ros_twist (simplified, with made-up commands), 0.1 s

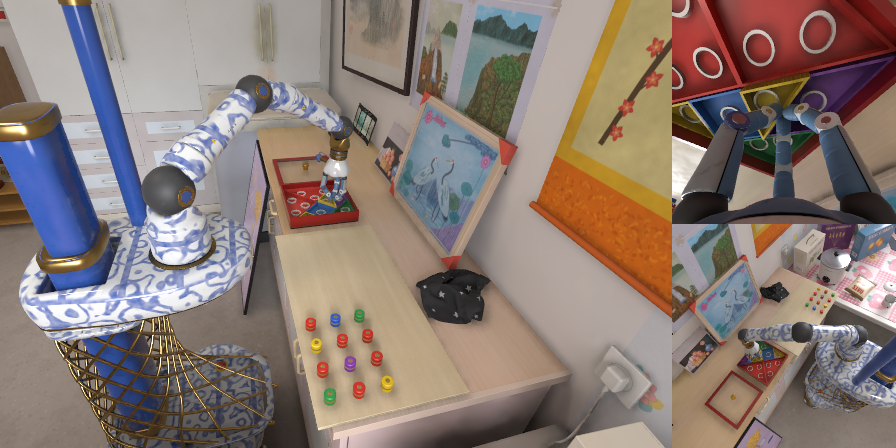R 530 314 38, -8 -2 -100, 100 2 -8, 1, tips 0 -10 148, 6 4 146, -7 3 146. Base. Camera 223 -821 723, 22 79 -56, 97 -25 4

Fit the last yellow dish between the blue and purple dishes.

twist: {linear: {x: 0.000, y: 0.000, z: 0.000}, angular: {x: 0.00, y: 0.00, z: 0.00}}
gripper: {position: 0.000}
thumb: {thumb_x: 0.000, thumb_y: -0.031, thumb_z: 0.010}
index: {index_x: 0.020, index_y: 0.010, index_z: 0.010}
middle: {middle_x: -0.020, middle_y: 0.011, middle_z: 0.010}
cmd_vel: {linear: {x: 0.000, y: 0.000}, angular: {z: 0.00}}
